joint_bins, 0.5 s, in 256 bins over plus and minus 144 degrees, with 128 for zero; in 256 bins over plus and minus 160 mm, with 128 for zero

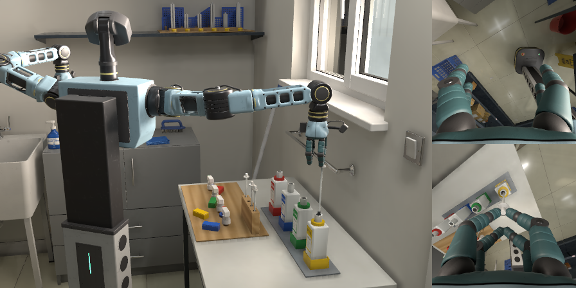R joints 79 131 -78 61 -86 96 -67, -1 -755 374, 0 -1 -100, -100 3 0, 5, tips 19 -11 131, 19 10 131, -19 5 130, -19 -6 130. L joints 28 112 -14 118 115 -95 111, 340 409 436, 0 0 -100, 0 -100 0, 112, tips 19 66 131, 19 -66 131, -19 -66 131, -19 66 131. Torso joints 832. Base. Camera -1424 -888 840, 91 30 -28, 31 -95 0

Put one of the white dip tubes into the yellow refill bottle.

136 128 114 130 127 118 129 0 128 128 128 128 128 128 128 128 128 128 128 128 128 128 128 128 128 128 128 255 128 128 128 128 128 128 128 128 128 128 128 128 127 128 128 128
